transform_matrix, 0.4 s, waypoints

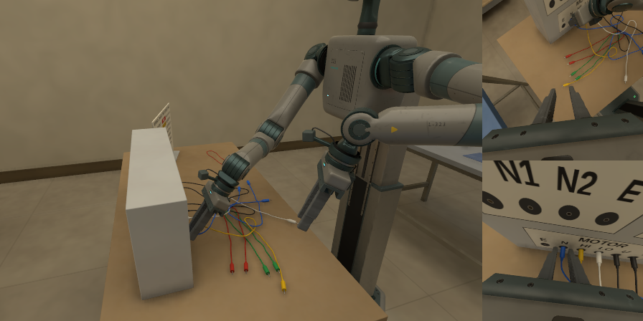R 739 160 78, 58 0 -82, 0 -100 0, 26. L 496 412 246, 30 -18 -94, -50 -86 1, 34. Base. Camera 826 901 646, -30 -87 -40, -95 32 1
right matrix: 0.816 0.000 0.578 0.739 0.003 -1.000 -0.003 0.160 0.578 0.004 -0.816 0.078; gripper: 0.026
left matrix: 0.811 -0.505 0.295 0.496 -0.471 -0.863 -0.181 0.412 0.346 0.007 -0.938 0.246; gripper: 0.034
base: 0.000 0.000 0.000

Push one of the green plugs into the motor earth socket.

right matrix: 0.819 0.010 0.573 0.648 0.008 -1.000 0.006 0.152 0.573 0.000 -0.820 0.130
left matrix: 0.871 -0.350 0.346 0.502 -0.328 -0.937 -0.123 0.401 0.367 -0.006 -0.930 0.233
